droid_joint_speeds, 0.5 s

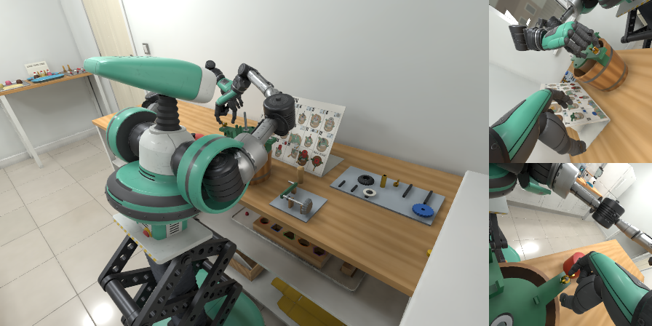R joints 116 -1 -85 61 132 -82 -62, 456 168 226, -1 1 -100, -60 80 1, 24, tips 15 20 124, 16 75 126, 7 43 74, -9 40 66, -21 39 59. L joints 108 46 -78 48 135 -95 -100, 627 284 224, 23 -29 -93, 27 94 -22, 76, tips 16 -1 124, 24 -93 126, 6 -92 125, -10 -40 66, -21 -39 60. Torso joints 153. Base. Camera -267 -661 669, 60 61 -52, 68 -73 -9

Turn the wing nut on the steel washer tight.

[-0.03, 0.06, 0.02, -0.07, -0.03, -0.06, -0.04, 0.75, 0.000, 0.000, 0.000, -0.002, -0.005, 0.001, 0.000, 0.000, 0.000, 0.000, 0.000, 0.000, 0.000, 0.000, 0.000, 0.00, 0.00, 0.00, 0.01, 0.00, 0.00, 0.01, 0.21, 0.000, 0.000, 0.000, 0.000, 0.000, 0.000, 0.000, 0.000, 0.000, 0.000, 0.000, 0.000, 0.000, 0.000, 0.000, 0.000, 0.000, 0.000, 0.000]
